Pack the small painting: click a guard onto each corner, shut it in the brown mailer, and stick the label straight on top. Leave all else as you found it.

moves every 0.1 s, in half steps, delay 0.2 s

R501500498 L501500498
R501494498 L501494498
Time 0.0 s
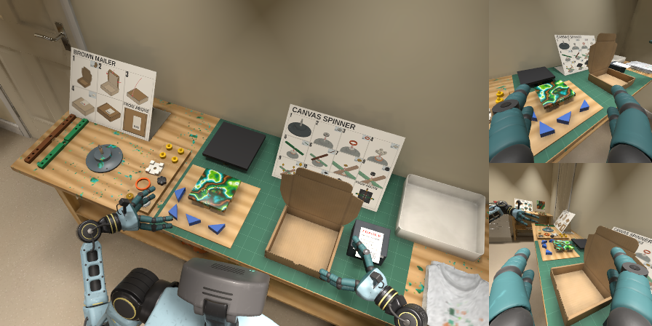C551 R569750371435509576574481565112t519434631i519566631m481566631r481434631e577790274 L436766421583521551553497415111t519566631i519434631m481434631r481566631e407789327

R501482498e500482500 L501482498e500482500
R499464497e500464500 L499464497e500464500
R499444497e502448501 L499444497e499448502
R499432497e505440502 L499432497e497442503
R499430497e505440502 L501430498e496440505
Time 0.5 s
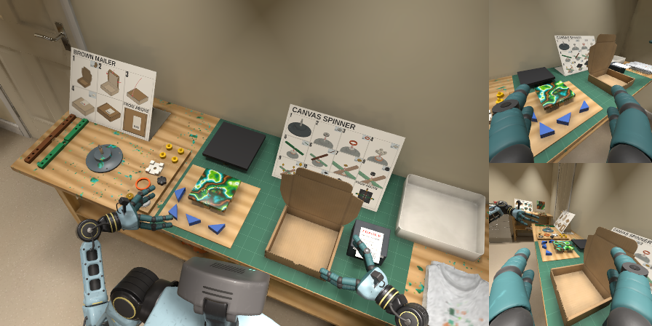C551 R569748371435509576574481565112t519434631i519566631m481566631r481434631e577788274 L436764421583521551553497415111t519566631i519434631m481434631r481566631e407788327

R500434500e504440502 L500434500e497440503
R500438500e502440501 L500438500e499440502
R500440500e500440500 L498440499e500440500
R499446497e496442498 L499444497e503442497
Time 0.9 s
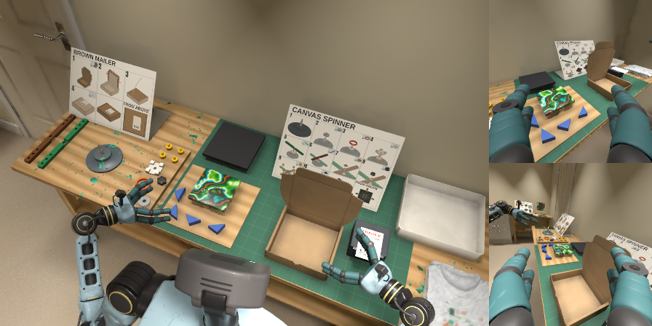C551 R569738370435509576574481565112t519434631i519566631m481566631r481434631e578779274 L436754421583521551553497415111t519566631i519434631m481434631r481566631e406779328

R499458497e489448495 L499456497e507446494
R499474497
hold
hold
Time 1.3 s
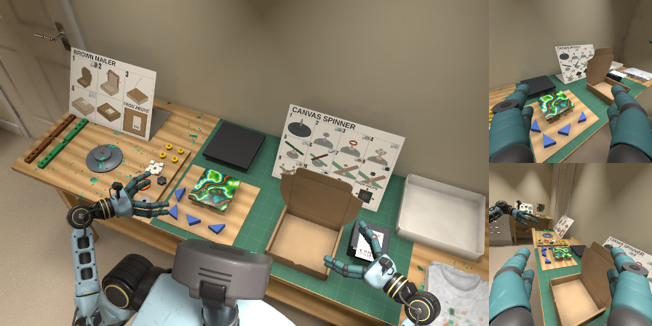C551 R569730371435509576574481565112t519434631i519566631m481566631r481434631e577770274 L436745421583521551553497415111t519566631i519434631m481434631r481566631e407770327

hold
hold
B501503500
B504511499
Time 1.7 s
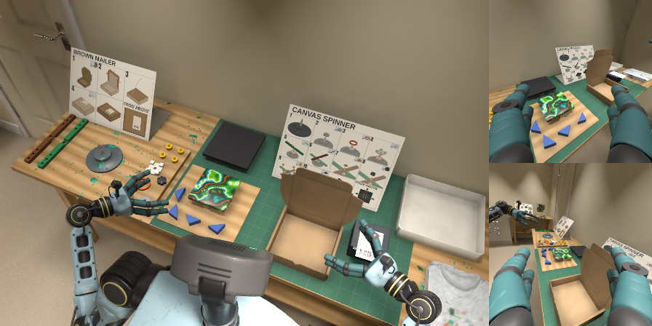C551 R569728371435509576574481565112t519434631i519566631m481566631r481434631e576768274 L436744421583521551553497415111t519566631i519434631m481434631r481566631e407767327

B509522499
B514533498
B517543498
B520551497
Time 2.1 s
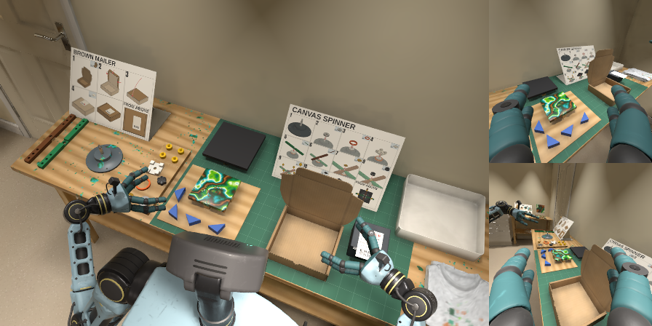C551 R566728374436509576574481565112t519434631i519566631m481566631r481434631e573768277 L433743424583521551553498415111t519566631i519434631m481434631r481566631e404767330

B523557496
B525562496
B526565496
B526566496
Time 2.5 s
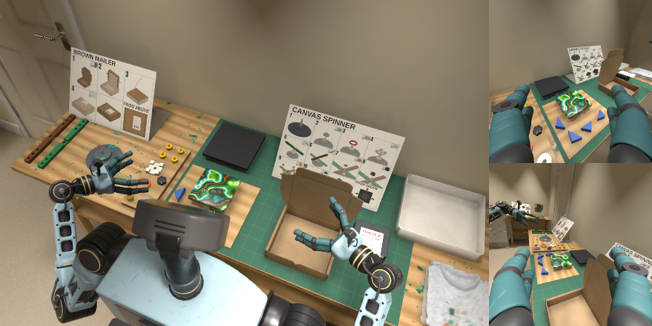C551 R549728390436509577574481564112t519434631i519566631m481566631r481434631e558768291 L417744442584521550552497414111t519566631i519434631m481434631r481566631e389767346

B526565496
B525562496
B523557497
B520551497
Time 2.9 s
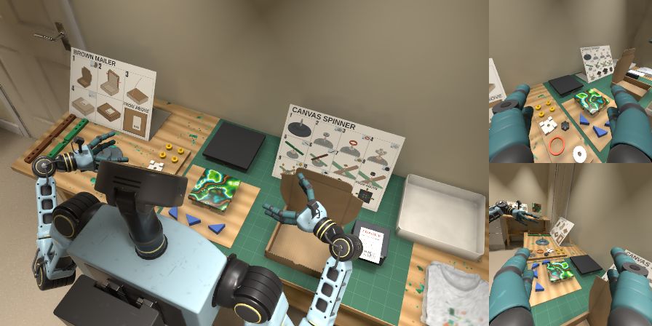C551 R529728410437510577575481563112t519434631i519566631m481566631r481434631e537768311 L398744464585521549551497414111t519566631i519434631m481434631r481566631e369767367

B517543498
B513533498
B509523499
B505512499
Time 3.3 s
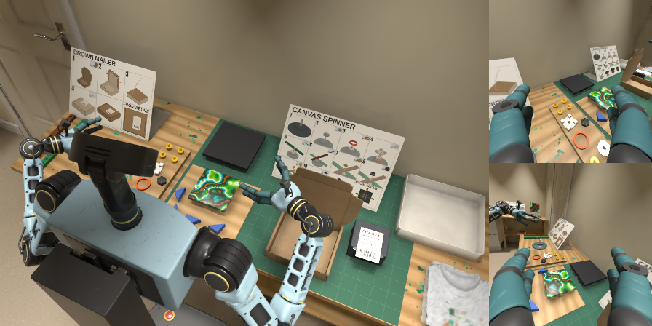C551 R516728424438510578575481563112t519434631i519566631m481566631r481434631e521768326 L385744478585521548550497413111t519566631i519434631m481434631r481566631e353767385

hold
hold
hold
hold
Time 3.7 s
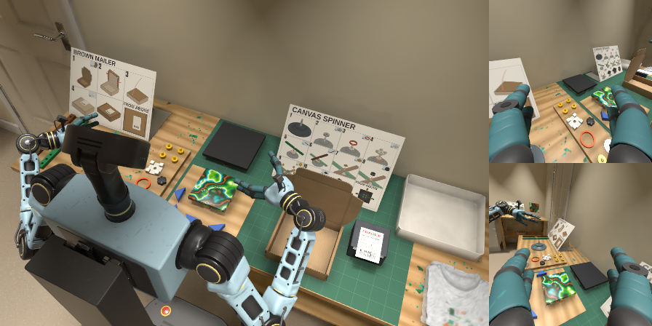C551 R512728428438509578576481563112t519434631i519566631m481566631r481434631e516768331 L381744483585521548550497413111t519566631i519434631m481434631r481566631e349767390

hold
hold
hold
hold
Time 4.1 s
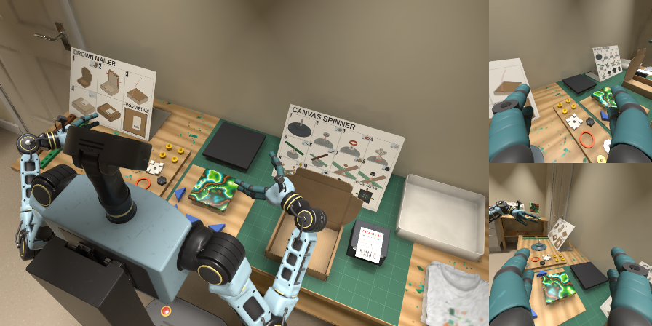C551 R512728428438509578576481563112t519434631i519566631m481566631r481434631e517768331 L381744483585521548550497413111t519566631i519434631m481434631r481566631e349767390

hold
R498498499499500502500
R494498499496498509500
R487496499492494518500
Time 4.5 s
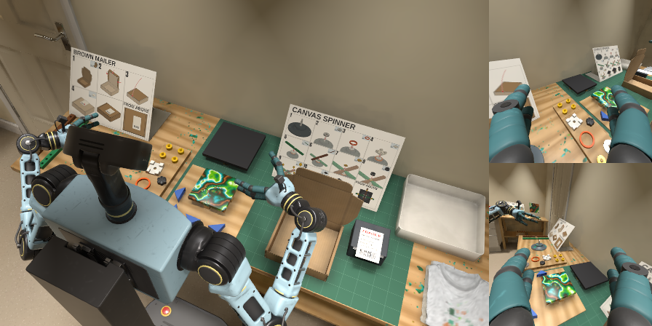C551 R512728428438509578576481563112t519434631i519566631m481566631r481434631e517768331 L381744483585521548550497413111t519566631i519434631m481434631r481566631e349767390

R481494498486490531500
R473490497481486544500
R469486497474482554500e504498502
R462484497467476566500e505498502
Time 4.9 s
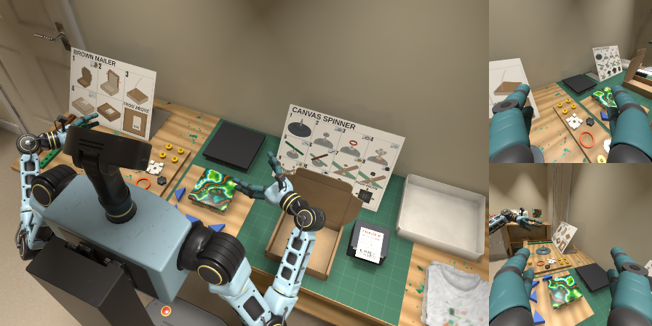C551 R510728428435506576575492566112t519434631i519566631m481566631r481434631e517768331 L381744483585521548550497413111t519566631i519434631m481434631r481566631e349767390

R459480495457472577500e507498503
R457478494449466587500e505500504
R458474492440458596500e504500506
R459472493431450603500
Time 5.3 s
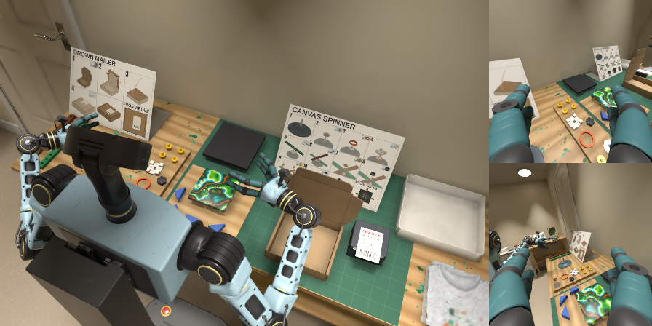C551 R504725428426494567563529572112t519434631i519566631m481566631r481434631e517768332 L381744483585521548550497413111t519566631i519434631m481434631r481566631e349767390

R464470493421442611500
R470468493410434616500
R479470497401424621500
R488472503393412624500
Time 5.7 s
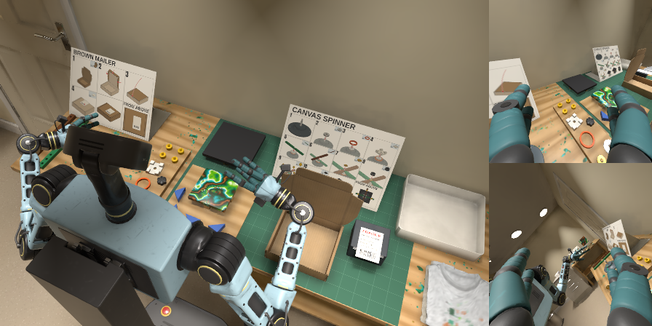C551 R498720427419472552514577562112t519434631i519566631m481566631r481434631e518768333 L381744483585521548550497413111t519566631i519434631m481434631r481566631e349767390

R495472515387402629500
R495464546380396633500
R484450587383412623500e538488543
R463444619395444596500e558476558
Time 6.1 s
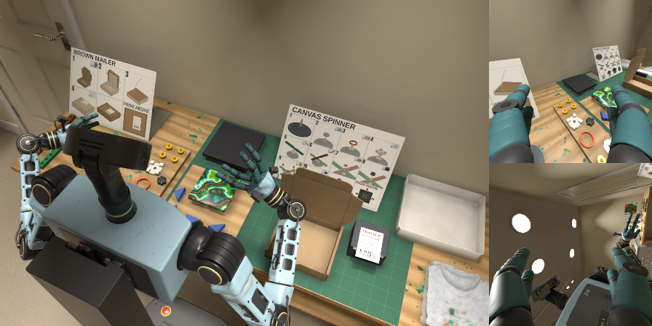C551 R496715427427444539441580503112t519434631i519566631m481566631r481434631e519768334 L381744483585521548550497413111t519566631i519434631m481434631r481566631e349767390

R443452635407476562500e572464564
R431472632414502532500e578452567
R430502620414516512500e579442563
R435536603410526500500
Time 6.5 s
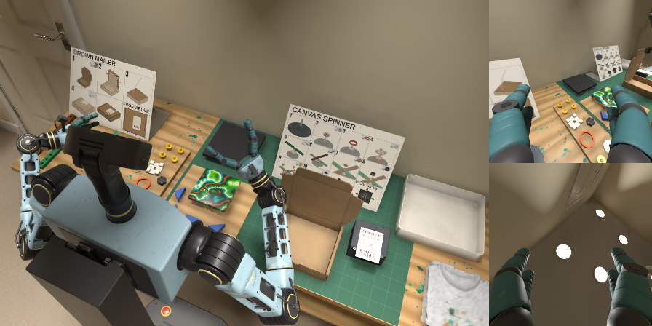C551 R491706445445435552419528449112t519434631i519566631m481566631r481434631e526765342 L381744483585521548550497413111t519566631i519434631m481434631r481566631e349767390

R450572583407534492500
R472604560401540487500e575416544
R497632538389542499500e571410542
R513646515373538536500e563408545
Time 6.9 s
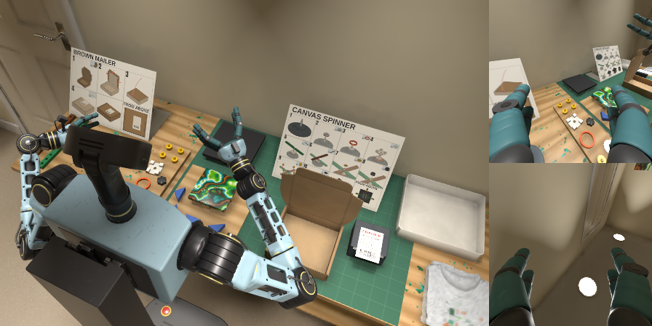C551 R482710461453459578414504450112t519434631i519566631m481566631r481434631e537757352 L381744483585521548550497413111t519566631i519434631m481434631r481566631e349767390

R516642498367536579500e551416548
R511624485371540614500e537426549
R503606477380550629500e527438547
R498592469388560630500e519442546
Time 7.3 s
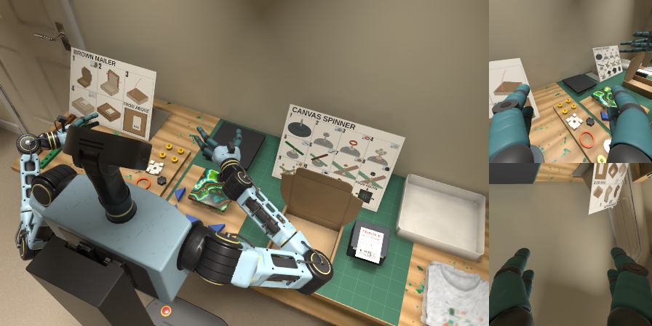C551 R482734467472515595411458481112t519434631i519566631m481566631r481434631e547745358 L381744483585521548550497413111t519566631i519434631m481434631r481566631e349767390

R497584457392570621500e514446543
R501578448397580610500e511450540
R503572438401586596500e510448537
R508564432405592583500e509450534
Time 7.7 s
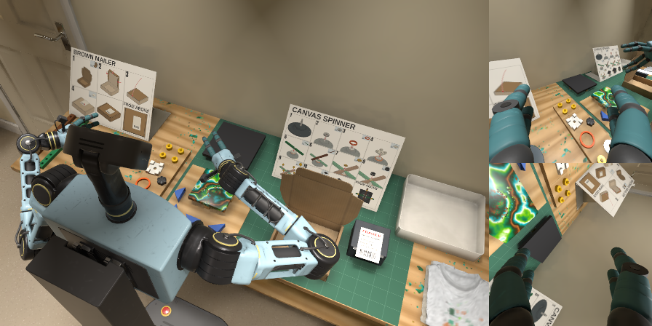C551 R483750462477552582462417542112t519434631i519566631m481566631r481434631e550736365 L381744483585521548550497413111t519566631i519434631m481434631r481566631e349767390

R511556426410596570500e509450530
R516546424416598557500e505450528
R518538423422598544500e503452528
R521528422428596534500e503454523
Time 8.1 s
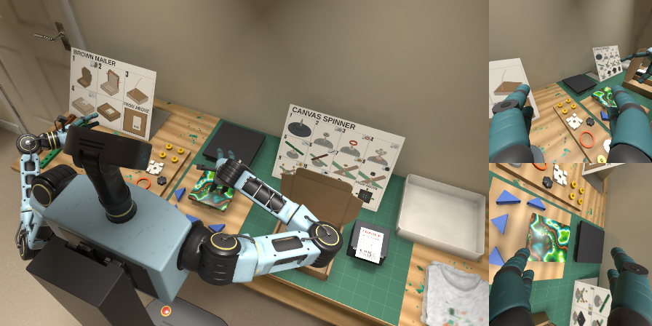C551 R484761452482578559526446580112t519434631i519566631m481566631r481434631e552729370 L381744483585521548550497413111t519566631i519434631m481434631r481566631e349767390

R520520424435592524500e501460522
R521512426441588516500e504462517
R521508433448582510500e498464519
R521502437455574504500e501464513
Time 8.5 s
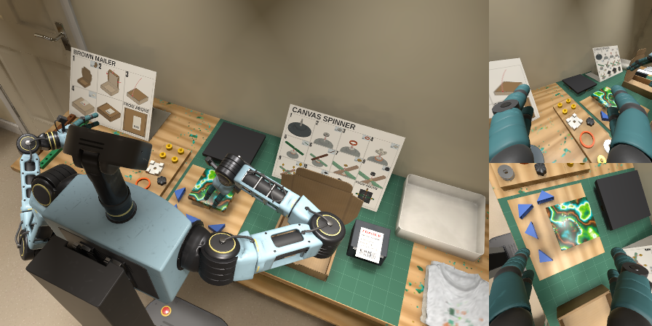C551 R487766439489593534572484567112t519434631i519566631m481566631r481434631e553722372 L381744483585521548550497413111t519566631i519434631m481434631r481566631e349767390

R520500443461566500500e500472511
R517496451467558496500e500474511
R514496458471550496500e497480512
R513494466478540495500e499482508
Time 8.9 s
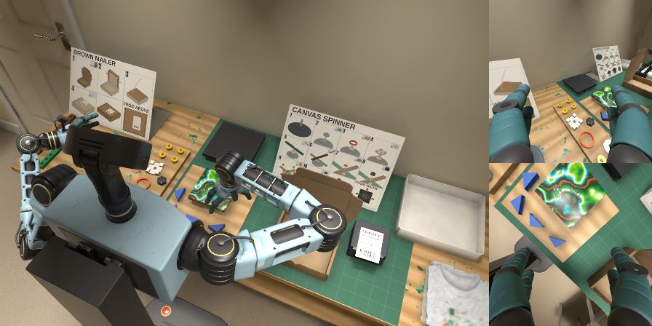C551 R491767429495599513593499536112t519434631i519566631m481566631r481434631e553716374 L381744483585521548550497413111t519566631i519434631m481434631r481566631e349767390

R509494474484530497500e498486505
R506494481488520497500
hold
R501498492496506498500
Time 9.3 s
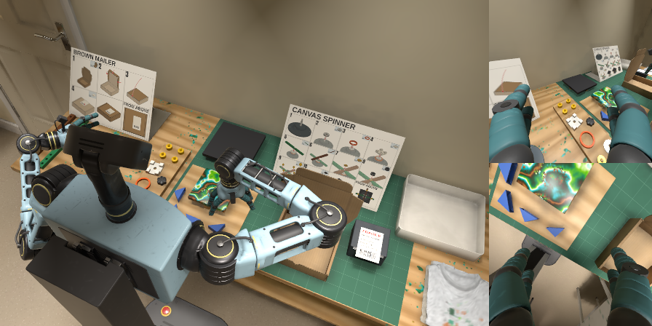C551 R493766424499600502599500515112t519434631i519566631m481566631r481434631e553713375 L381744483585521548550497413111t519566631i519434631m481434631r481566631e349767390

R502500496
hold
hold
hold
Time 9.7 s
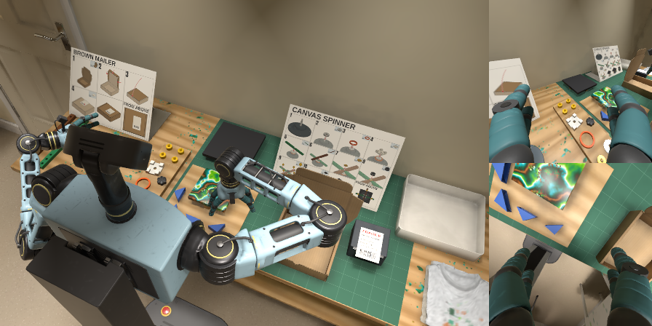C551 R493766423500600500599500511112t519434631i519566631m481566631r481434631e553713375 L381744483585521548550497413111t519566631i519434631m481434631r481566631e349767390

hold
R499498497
R500498496
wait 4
L503498497501502498500
L512498497498504495500
L528498495495508491500
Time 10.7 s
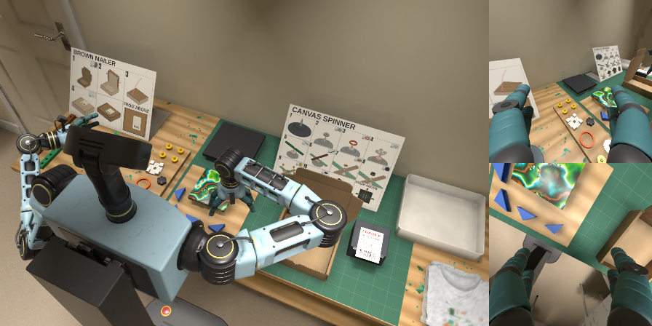C551 R493766423500600500599500511112t519434631i519566631m481566631r481434631e553713375 L381744483585521548550497413111t519566631i519434631m481434631r481566631e349767390

L544498493491514485500e500500509
L563496491487520479500e499500513
L578496486483526475500e497500516
L594494480479532469500e500502520
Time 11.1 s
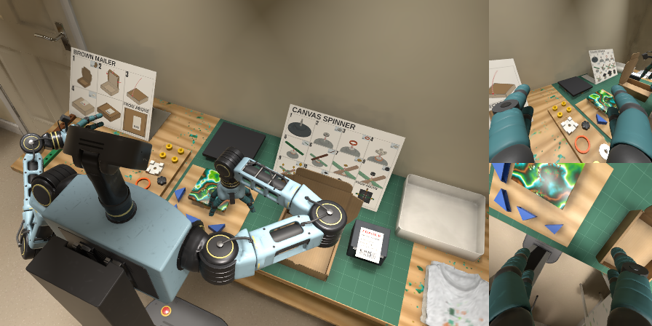C551 R493766423500600500599500511112t519434631i519566631m481566631r481434631e553713375 L384744483587518545547494412111t519566631i519434631m481434631r481566631e349768390

L607494470472538464500e501504522
L620492461467542461500e502504525
L629490450459548458500e503504528
L636488439451554457500e504504530
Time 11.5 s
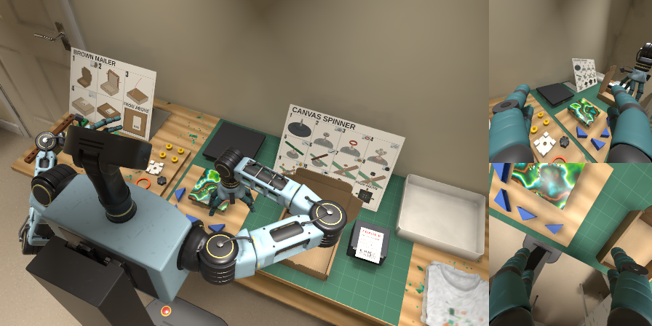C551 R493766423500600500599500511112t519434631i519566631m481566631r481434631e553712375 L400743479596507527528476407111t519566631i519434631m481434631r481566631e349768393

L637488427442560457500e503502532
L638488414433564458500e503502534
L635488402425568461500e503502534
L632488394415570465500e502502536
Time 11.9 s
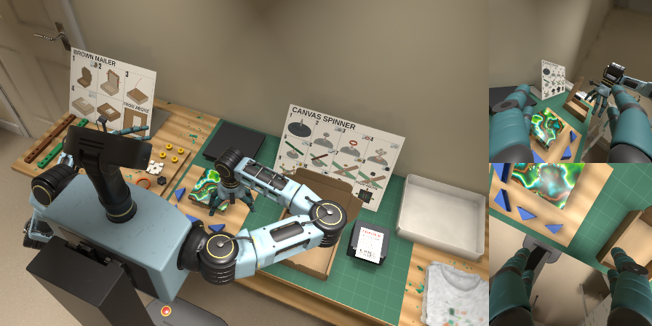C551 R493766423500600500599500511112t519434631i519566631m481566631r481434631e553712375 L421741470599488500494450414111t519566631i519434631m481434631r481566631e350768397

L626482402400566469500e496496540
L614476445386544476500e483488543
L588474513385510489500e467476545
L556480581394476502500e455468543
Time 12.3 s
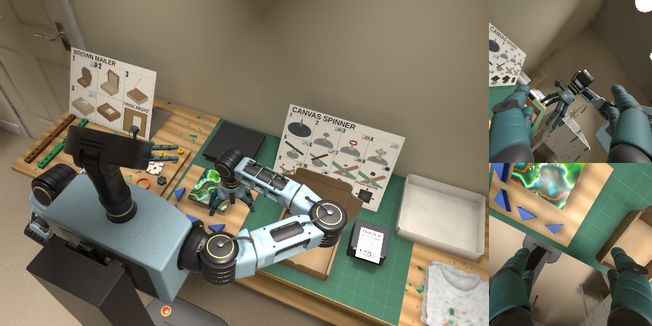C551 R493766423500600500599500511112t519434631i519566631m481566631r481434631e553713375 L438738456592467478460426446111t519566631i519434631m481434631r481566631e350769402

L521488631407448512500e449460541
L490498657417430520500e447456536
L463508663422420525500e446452533
L440520657425416526500
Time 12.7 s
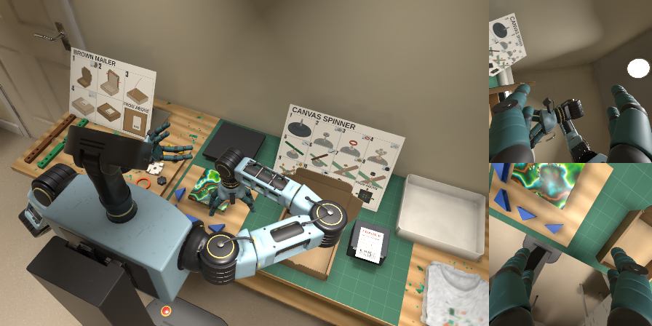C551 R493766423500600500599500511112t519434631i519566631m481566631r481434631e553713375 L450734466590458507458409496111t519566631i519434631m481434631r481566631e345765409

L420532642425414526500
L401546622426412529500e452444534
L386556596428412530500e457442534
L377564566427412531500e464442537
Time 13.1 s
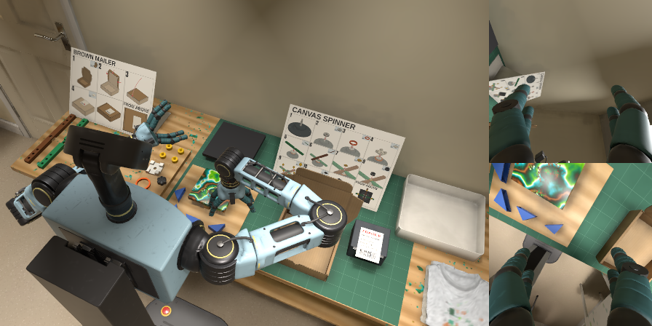C551 R493766423500600500599500511112t519434631i519566631m481566631r481434631e553713375 L442738491581483556468407518111t519566631i519434631m481434631r481566631e337757415

L379570532423416532500e473442547
L405578493414426528500e487446564
L458580456409448519500e509458580
L519574427411476509500e529472589
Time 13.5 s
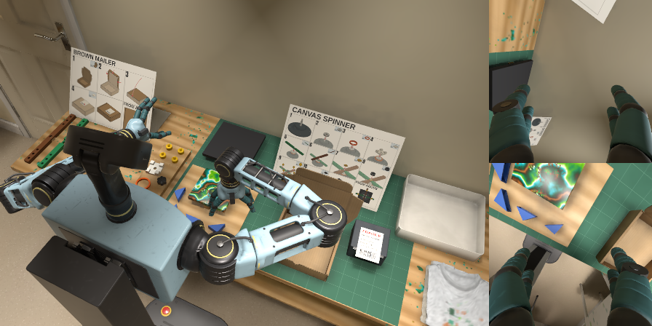C551 R493766423500600500599500511112t519434631i519566631m481566631r481434631e553713375 L424748503549522584470413540111t519566631i519434631m481434631r481566631e330748420

L565560411419498501500e543480591
L588546403426512498500e548480589
L588534399432520501500e550472585
L575526398437522505500e550464581
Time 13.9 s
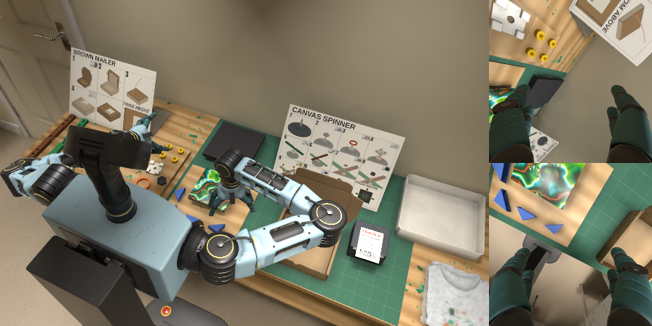C551 R493766423500600500599500511112t519434631i519566631m481566631r481434631e553713375 L426760493536560572466437570111t519566631i519434631m481434631r481566631e333743432

L558520399442522512500e543456576
L539516401446520518500e539450570
L521514407451518522500e536446562
L505510415456514526500e535442555
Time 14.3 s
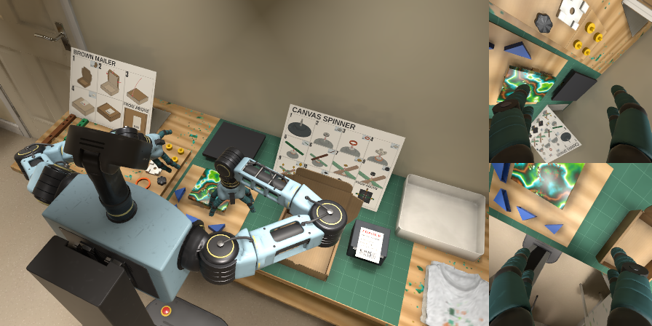C551 R493766423500600500599500511112t519434631i519566631m481566631r481434631e553712375 L437765477540580545476462589111t519566631i519434631m481434631r481566631e340739444

L491506422459512528500e530442546
L480502432465508530500e526442540
L471500441468506532500e524444535
L467498451473504532500e519442530
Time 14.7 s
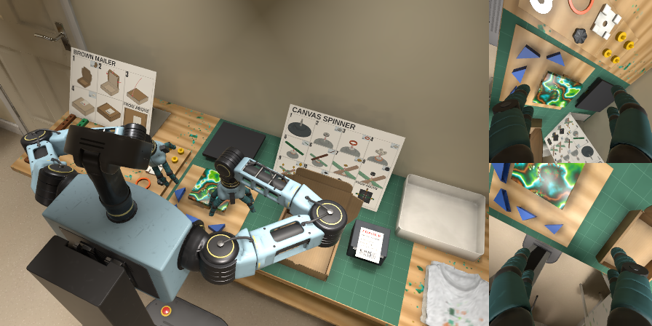C551 R493766423500600500599500511112t519434631i519566631m481566631r481434631e553712375 L438768464531592523486480597111t519566631i519434631m481434631r481566631e345730453

L465496456476502531500e517448525
L464494462479500528500e515452520
L465492470482500525500e513460515
L467492475486498522500e510466511
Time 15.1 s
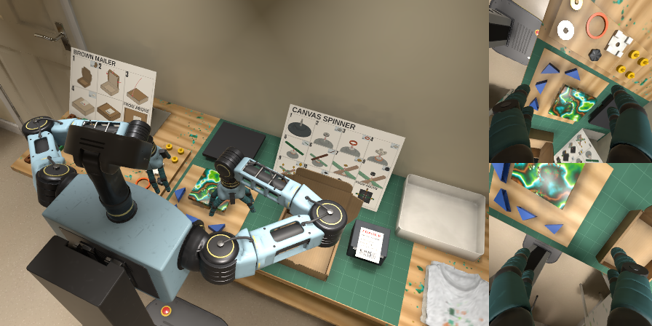C551 R493766423500600500599500511112t519434631i519566631m481566631r481434631e553712375 L433768456516598510490492599111t519566631i519434631m481434631r481566631e348722457

L474492480488498519500e507470510
L479492484491498516500e509474508
L483494488493498512500e508484506
Le505486504
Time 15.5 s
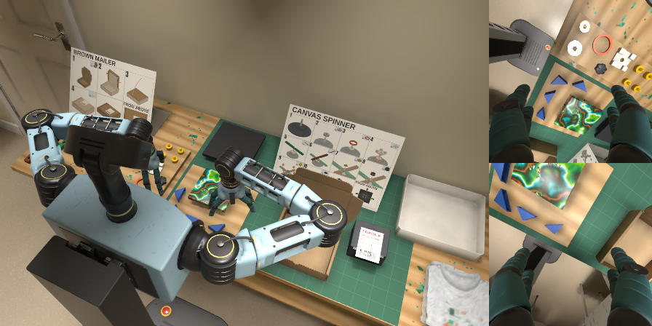C551 R493766423500600500599500511112t519434631i519566631m481566631r481434631e553712375 L428767453504600502490498599111t519566631i519434631m481434631r481566631e349716459

hold
hold
hold
hold
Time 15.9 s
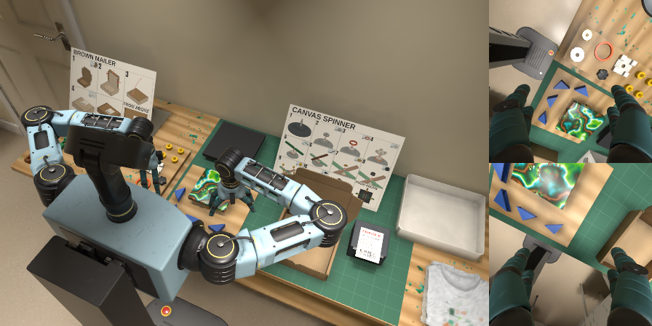C551 R493766423500600500599500511112t519434631i519566631m481566631r481434631e553713375 L426766452500600500489500599111t519566631i519434631m481434631r481566631e350714460

hold
hold
L499498497
L500498496
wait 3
R488522503t500509500i500491500m500490500r500509500 L510522493t500490500i500510500m500510500r500490500
R477548507t500512500i500488500m500488500r500512500 L521546487t500488500i500512500m500512500r500488500
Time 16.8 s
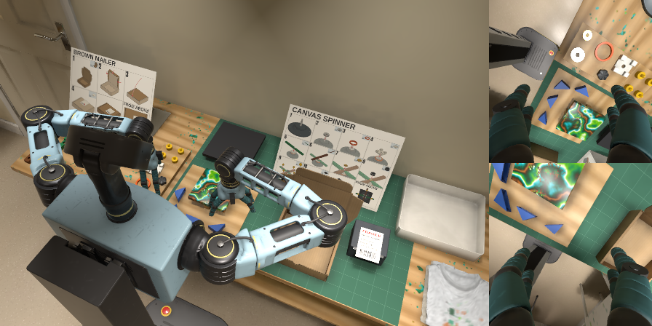C551 R493766423500600500599500511112t519434631i519566631m481566631r481434631e553713375 L426766451500600500489500599111t519566631i519434631m481434631r481566631e350713460

R463578514t500511500i500489500m500489500r500511500 L536576483t500489500i500511500m500511500r500489500
R454596519t500511500i500489500m500489500r500511500 L545596478t500489500i500511500m500511500r500489500
R447608521t500511500i500489500m500489500r500511500 L550608476t500489500i500511500m500511500r500489500
R445610520t500511500i500489500m500489500r500511500 L551612472t500489500i500511500m500511500r500489500
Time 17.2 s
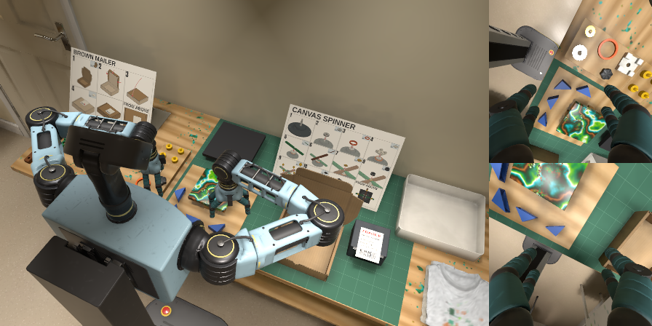C551 R491770423500600500599500511097t519444631i519557632m481557632r481443632e552715378 L428770451500600500489500599096t519556631i519443632m481443632r481557631e353716461

R449602517t500511500i500489500m500489500r500510500e462548542 L548602475t500489500i500511500m500511500r500489500
R457586514t500511500i500489500m500489500r500511500 L540586478t500489500i500511500m500511500r500489500
R472558509t500511500i500489500m500489500r500511500 L527558483t500489500i500511500m500511500r500489500
Rt500506500i500489500m500489500r500511500 Lt500494500i500511500m500511500r500489500
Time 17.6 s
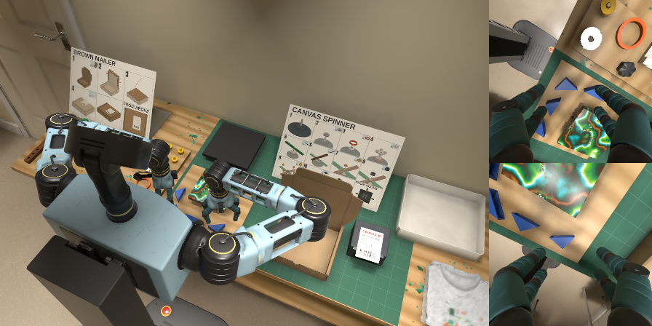C551 R483788427500600499599500511069t519459631i519543632m481543632r481456632e546724386 L436788447499600499489501599068t519541631i519457632m481457632r481543631e362725463

Rt500505500i500495500m500495500r500505500 Lt500495500i500505500m500505500r500495500
Rt500504499i500495499m500495499r500506499 Lt500496500i500505500m500505500r500495500
Rt500504499i500495499m500495499r500505499 Lt500494498i500508498m500508498r500492498
Rt500509498i500487497m500487497r500513497 Lt500499499i500502499m500502499r500498499
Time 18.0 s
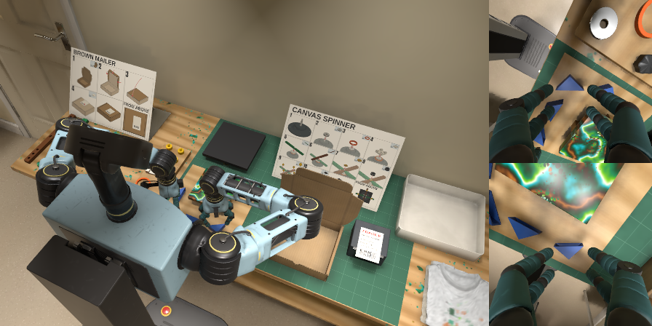C551 R480795429500600499599500511047t519469632i519532632m481532632r481468632e543727388 L440795445500600500489500599047t519531632i519468632m481468632r481532632e366728463

R499502497t500503500i500496500m500496500r500504500 L500502500i500501500m500501500r500499500
R497522497t500498501i500502501m500502501r500498501 L503522499500502500500
R495544496i500505501m500505501r500495501 L505544498
R495560496 L508560497t500500501
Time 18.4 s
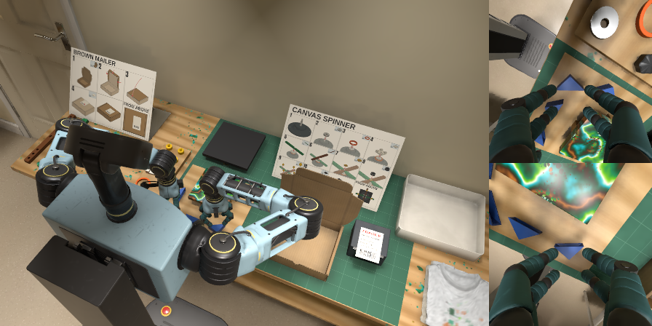C551 R480796429500600500599500511031t519476630i519523630m481523630r481477630e543727388 L440796445500600500489500599039t519528630i519472631m481472631r481528631e366728463

R497564497t500499500 L505564498
R499562497 L503562497
R499556497 L501556498
R499540497 L500538496
